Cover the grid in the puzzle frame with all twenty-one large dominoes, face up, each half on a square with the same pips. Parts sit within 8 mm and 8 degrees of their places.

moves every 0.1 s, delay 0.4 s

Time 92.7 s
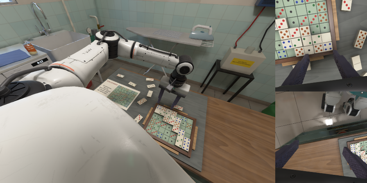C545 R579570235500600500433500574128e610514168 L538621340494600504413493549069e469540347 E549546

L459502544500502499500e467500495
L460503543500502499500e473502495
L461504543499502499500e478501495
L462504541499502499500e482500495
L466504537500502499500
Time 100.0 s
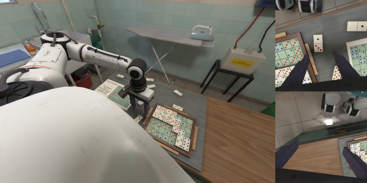C545 R579570235500600500433500574128e610514168 L500620326505600498419505559069e424540341 E549546

L476503503500503502500e482501482
L489501502e492501492
Le498501498
L500500500500500500500
L500500500
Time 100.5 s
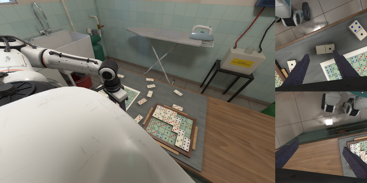C545 R579570235500600500433500574128e610514168 L473623328501600500427501568069e399538323 E549546

hold
L500502500
L500510500
L499517501
L499516501
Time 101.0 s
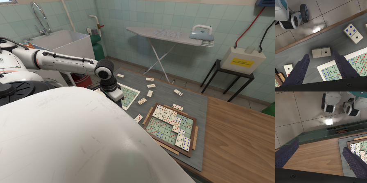C545 R579569235500600500433500574128e610514168 L470622329500600500428500569069e397537320 E549546

L500511500501500500486
L500506500
L500502500500500500500
L500500500
hold
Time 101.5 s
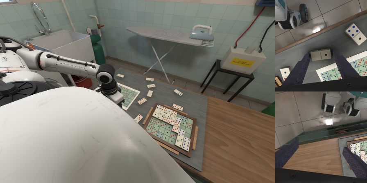C545 R579569235500600500433500574128e610514168 L469628329500600500428500569069e398537322 E549546

hold
L500497500
L500487500
L502478499500501500500
L512481498500505500500
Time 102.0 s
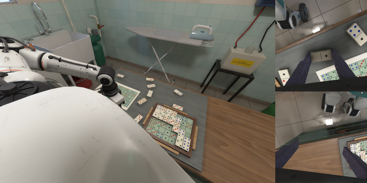C545 R579569235500600500433500574128e610514168 L469630329500600500428500569059e399537322 E549546

L525490495500510500500
L540494492500516501500
L552494489500521500500e555504544
L560495487499524500500e565499543
L562497487500525499500e571499534
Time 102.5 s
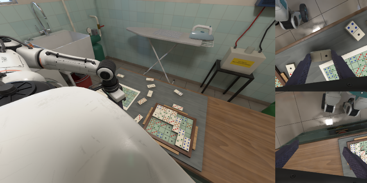C545 R579569235500600500433500574128e610514168 L473622328500600500432500573059e399537322 E549546

L562499487500526499500
L563500486500526499500
L563501486500525499500
L563501486500525499500
L563502487499526499500
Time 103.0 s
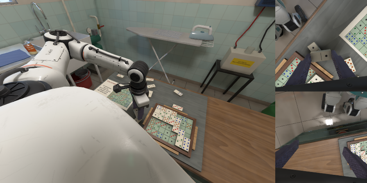C545 R579570235500600500433500574128e610514168 L503620322499600500468499595059e430539343 E549546

L563503487499526499500e560501490
L559503488500524499500e557500485
L554503489501521498500
L541503492500516498500
L526502495500511499500
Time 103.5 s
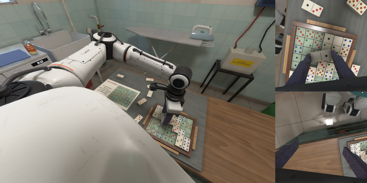C545 R579570235500600500433500574128e610514168 L538621315499600500517501598059e469541347 E549546

L513501498500506499500
L504500500
hold
hold
L500505500
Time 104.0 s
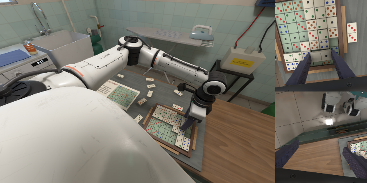C545 R579570235500600500433500574128e610514168 L561622310499600500547500588059e493542339 E549546

L500510500
L499510500
L497507500
L497504500498499501500
L499502500495499502500
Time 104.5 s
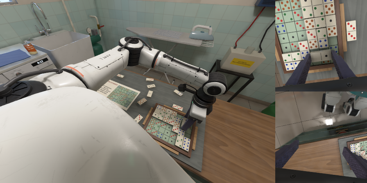C545 R579570235500600500433500574128e610514168 L561624310500600500548500588059e493543339 E549546

L500502501493500503500
L499502500493500504510
L499501500496500503500
hold
hold
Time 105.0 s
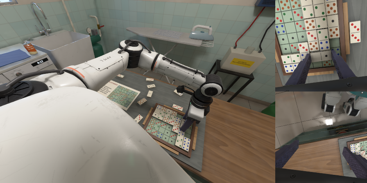C545 R579570235500600500433500574128e610514168 L560627310498600495547506588059e493545339 E549546

hold
hold
L500494500501500499500
L499488501502500499500
L489487503502501499500
L477490504501503499500e479490511
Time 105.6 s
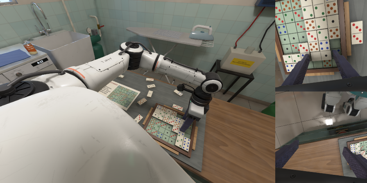C545 R579570235500600500433500574128e610514168 L560627310494599490547512588069e493547338 E549546

L462492505501505499500
L451493507502506499500
L444496508502506499500
L442499508501506499500
L441502508501507499500
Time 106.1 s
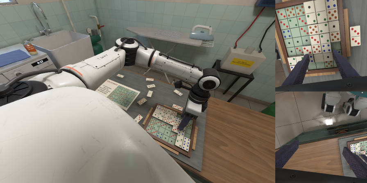C545 R579570235500600500433500574128e610514168 L555622311496600493549508587069e488543341 E549546

L441505508502507500500e440497502
L444506507502506500500e444498496
L450505507502506500500e447499492
L462504505501505500500
L475503503501503500500
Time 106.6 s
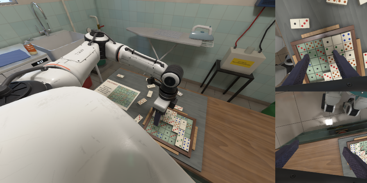C545 R579570235500600500433500574128e610514168 L525621315499600497559503581069e458541348 E549546

L488502502
hold
hold
L500500500
L500501500
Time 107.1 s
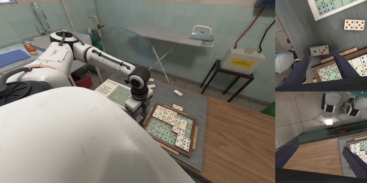C545 R579570235500600500433500574128e610514168 L501623318501600500567499575069e432540344 E549546

L499509501
L499517501
L499516500
L500511500500500500486
L500506500
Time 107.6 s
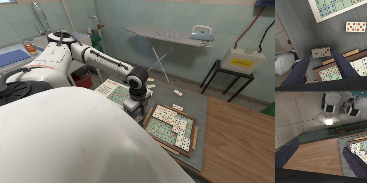C545 R579570235500600500433500574128e610514168 L500623318500600500567500575069e431541344 E549546

L500502500
hold
hold
hold
L500498500
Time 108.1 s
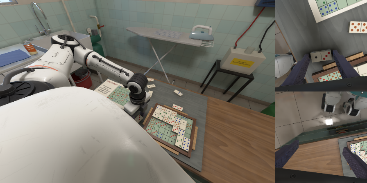C545 R579570235500600500433500574128e610514168 L500630318500600500567500574069e432543344 E549546

L500487500
L502478499
L511480494500498501500
L521487487500496501500
L534491480500494500500e548498510
L544494474500493500500e561498509
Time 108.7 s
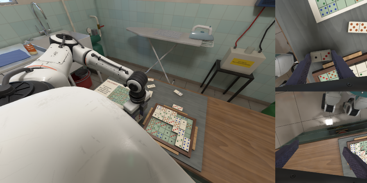C545 R579570235500600500433500574128e610514168 L500626318500600500567500575059e432542344 E549546

L549498470500493500500e569502503
L551501468500492499500e566505497
L548503469499492499500e562505490
L544504473499493499500
L533504480500494499500
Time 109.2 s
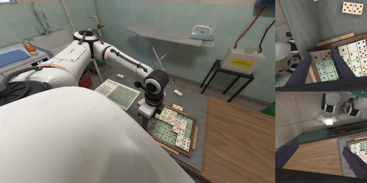C545 R579570235500600500433500574128e610514168 L517620308499600501559500581059e452540348 E549546

L522503487500496499500
L511502494
L503500498
hold
hold
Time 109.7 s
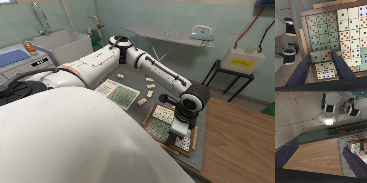C545 R579570235500600500433500574128e610514168 L540622294499600500548500588059e483543343 E549546

L500505501
L500510501
L501510502
L502507502500500499500
L503504501502500498500
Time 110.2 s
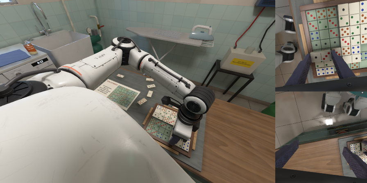C545 R579570235500600500433500574128e610514168 L542622293500600500547500588059e486544342 E549546

L501502500504500497500
L500502499506500497500
L500502499507500497510
hold
hold
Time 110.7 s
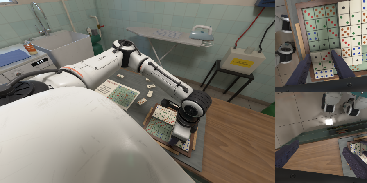C545 R579570235500600500433500574128e610514168 L542627294501600502547498588059e486546342 E549546

hold
hold
hold
L500494500
L499488501498501501500
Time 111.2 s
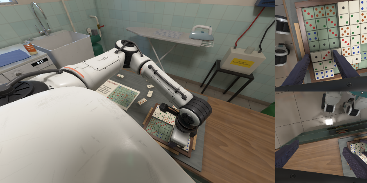C545 R579570235500600500433500574128e610514168 L542627293505599509547490588069e489546341 E549546

L498489510498503501500
L496493522499505501500
L494493535500508501500e474490510
L492493546500511501500e467487511
L490495551499513502500
L489497554499514502500
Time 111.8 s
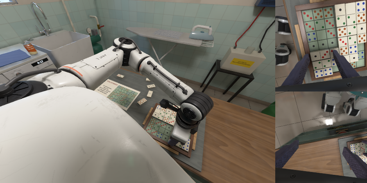C545 R579570235500600500433500574128e610514168 L542624296504600508549491587069e486544342 E549546

L490498556499514502500
L490499555499514501500
L490500555500514501500
L489502555500514501500e484496501
L490502555500514501500e489498500
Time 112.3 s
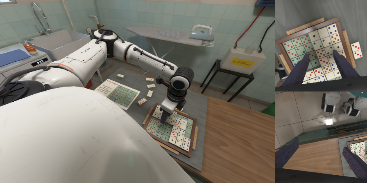C545 R579569235500600500433500574128e610514168 L537620320503600505566494575069e468539347 E549546

L490502556500515501500e493501500
L489504555500515501500
L490504554500514501500
L491504552500513501500
L492503546500512501500
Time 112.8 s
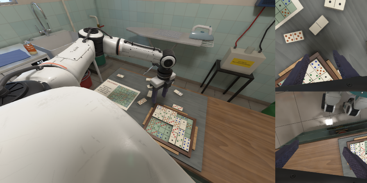C545 R579570235500600500433500574128e610514168 L531621351502600502584497555069e457539348 E549546

L494502535500509500500
L496502522500506500500
L498501511
L501500504501501500500
hold
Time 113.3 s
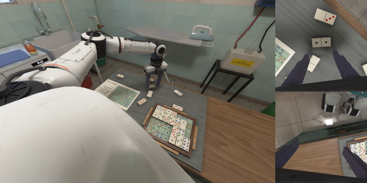C545 R579570235500600500433500574128e610514168 L526623380500600500595500532069e459541348 E549546

hold
L500509500
L500517500
L500517500
L500512500500500500486
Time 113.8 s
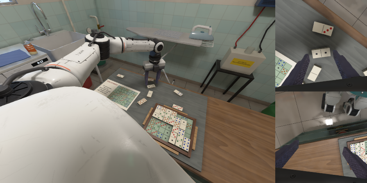C545 R579570235500600500433500574128e610514168 L525623386500600500597500526069e462542348 E549546

L500506500e502499500
hold
hold
hold
hold
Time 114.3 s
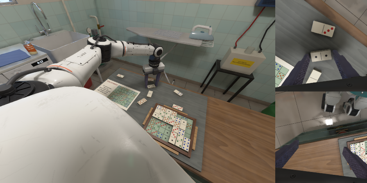C545 R579570235500600500433500574128e610514168 L525630386500600500597500526069e463545347 E549546

L500498500
L500487500
L501478498
L502481489500497500500
L503489477500494500500
L505493463500490501500
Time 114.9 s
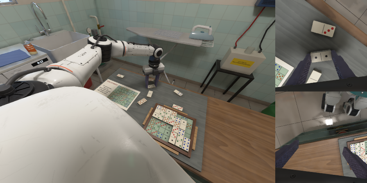C545 R579570235500600500433500574128e610514168 L524630386500600500597500526059e463544348 E549546

L507494453500487501500
L509495447499485500500e495493501
L509497444499484500500
L509499443499484500500
L510500442499484500500
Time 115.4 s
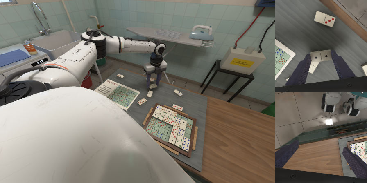C545 R579570235500600500433500574128e610514168 L526622376500600501594500535059e458540348 E549546

L510501442499483500500
L509502442499483500500
L509503443499484500500e523501498
L509503444499484500500e527499497
L509503447499485500500
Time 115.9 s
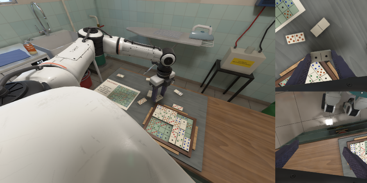C545 R579569235500600500433500574128e610514168 L531620346500600501579499561059e458538348 E549546

L508503452499486500500
L506502464499489500500
L504501476499493500500
L501501488
hold
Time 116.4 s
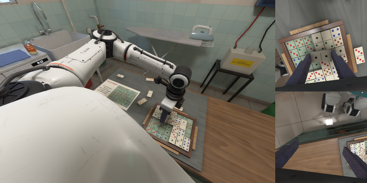C545 R579570235500600500433500574128e610514168 L537622315500600501557499582059e471539347 E549546

L500500500
hold
L500501500
L499505500
L499509501
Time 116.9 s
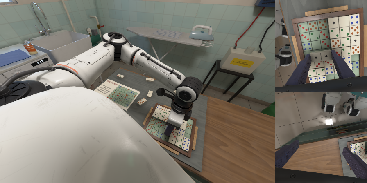C545 R579570235500600500433500574128e610514168 L538622303500600500547500588059e478541345 E549546

L501509501500499500500
L503507501501499499500
L503504500503500498500
L501502500504500497500
L500502500506500497500
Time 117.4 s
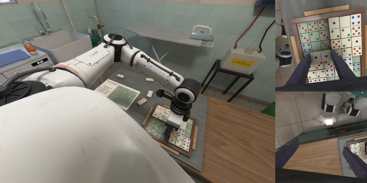C545 R579570235500600500433500574128e610514168 L538625303499600500547500588059e478542345 E549546

L500502500507500497510
L501501500505500498500
hold
hold
hold
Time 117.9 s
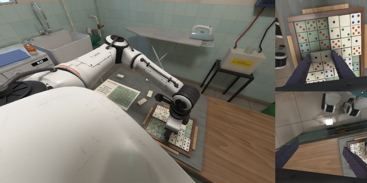C545 R579570235500600500433500574128e610514168 L539627304504600508547491588059e479543345 E549546

hold
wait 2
L499487499497500501500
L499475498494500503500
L499473498493500504500e494485503
L499477498494500503500
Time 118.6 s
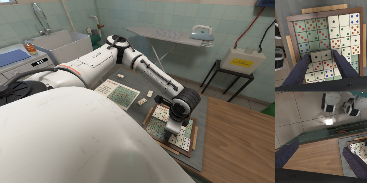C545 R579570235500600500433500574128e610514168 L539627303505599511546488588069e481543344 E549546

L500486499496500502500
hold
hold
hold
hold
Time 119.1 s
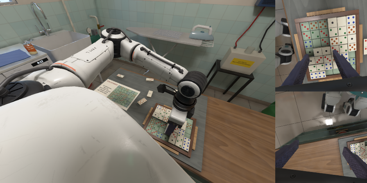C545 R579570235500600500433500574128e610514168 L539615303501600501547499588069e478538345 E549546

B500500499
B500500489
B500500476
L500500499 B500500468
B500500474
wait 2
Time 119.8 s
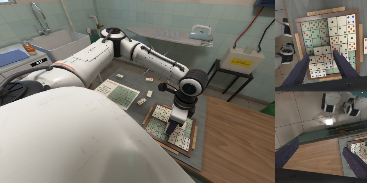C545 R579570235500600500433500574128e610514168 L539615303500600500547500588069e478537345 E549546

hold
hold
hold
L497498511500503500500
L493497523500507500500
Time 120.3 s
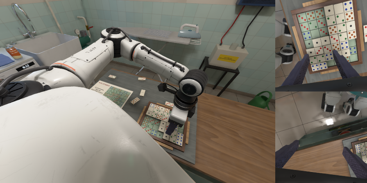C545 R579570235500600500433500574128e610514168 L539615302500600500547500588069e478537345 E549546

L490496536500511500500
L487497546500515500500
L485499552500517500500
L485501554500517500500
L485502555500517500500e471499501
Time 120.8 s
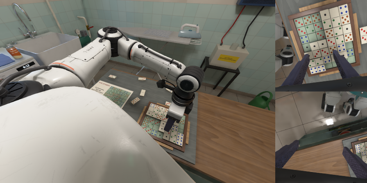C545 R579570235500600500433500574128e610514168 L537615307500600500551500586069e474537346 E549546

L484503555501517500500e476499500
L484504555501518500500e481499498
L484505555501518500500
L485505556501518500500
L485507555501518500500
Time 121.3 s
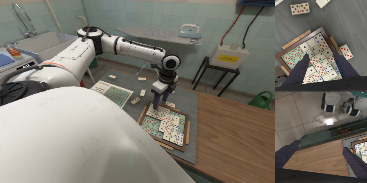C545 R579570235500600500433500574128e610514168 L529615336500600499575501566069e456537348 E549546

L485507555501518500500
L485507555501517500500
L485508555501517500500e510501501
L485508554501518500500
L486507552501517500500
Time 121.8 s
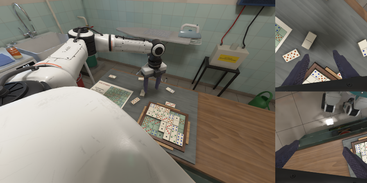C545 R579570235500600500433500574128e610514168 L520617366500600499593500537069e449538348 E549546

L488507547501515500500
L492505535501512500500
L495504523502508500500
L498502512
L500501504501501500500
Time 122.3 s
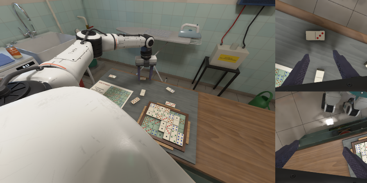C545 R579569235500600500433500574128e610514168 L511621396500600499600500506069e456540348 E549546

hold
hold
L501509500
L500517500
L500517500
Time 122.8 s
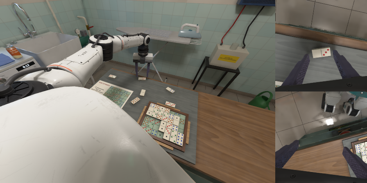C545 R579569235500600500433500574128e610514168 L508622407500600500600500493069e465543347 E549546

L501512500500500500486
L501506500
hold
hold
L500498500
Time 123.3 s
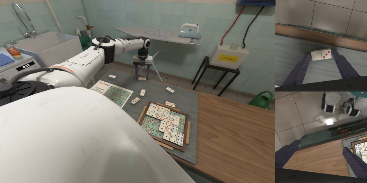C545 R579569235500600500433500574128e610514168 L508628407500600500600500493069e466546347 E549546

L500488500
L500478498
L502480489500496500500
L504489477500491500500e474486502
L505494463500487500500
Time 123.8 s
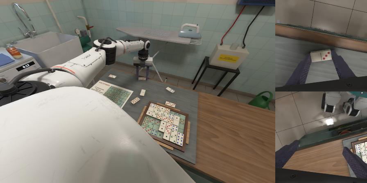C545 R579569235500600500433500574128e610514168 L508629407500600500600500493059e467547347 E549546

L507495451499483500500
L509496445499480500500
L510496442499479500500
L510497441499479500500
L509499441499479500500
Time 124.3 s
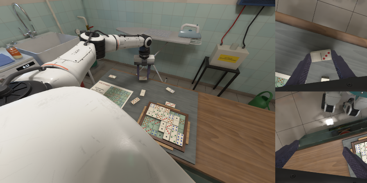C545 R579570235500600500433500574128e610514168 L510622398500600501600500505059e455541348 E549546

L509500441498479500500e496496500
L510501441498479500500
L510501441499479500500
L510503441499479500500
L510503441499479500500
